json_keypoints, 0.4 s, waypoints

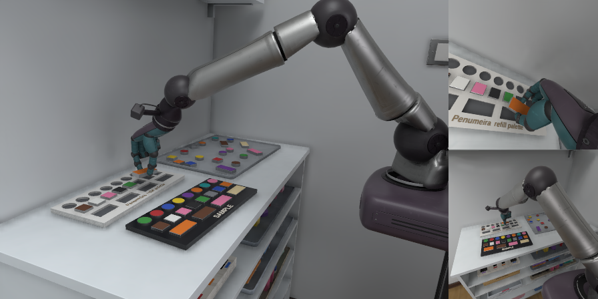R 654 293 61, 0 0 -100, 99 -13 0, 13, tips 15 28 124, 16 66 125, 7 45 63, -10 42 56, -22 42 51. Base. Camera 36 931 362, 50 -83 -27, -85 -53 5
{"arm": {"points": [654.1, 293.0, 180.8, 637.7, 295.2, 60.8, 670.1, 290.7, 60.8], "thumb": [15.3, 28.0, 124.0], "index": [15.9, 66.2, 125.2], "middle": [6.7, 45.2, 62.5], "ring": [-10.4, 42.0, 56.1], "little": [-22.1, 42.2, 50.7]}, "base": [0.0, 0.0, 0.000]}

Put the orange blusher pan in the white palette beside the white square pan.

{"arm": {"points": [631.0, 401.8, 176.3, 620.9, 401.5, 56.3, 640.9, 402.4, 56.3], "thumb": [16.2, 38.2, 121.7], "index": [17.1, 56.3, 122.7], "middle": [6.7, 44.4, 63.1], "ring": [-10.6, 42.1, 56.0], "little": [-21.5, 41.3, 51.1]}, "base": [0.0, -0.1, 0.000]}
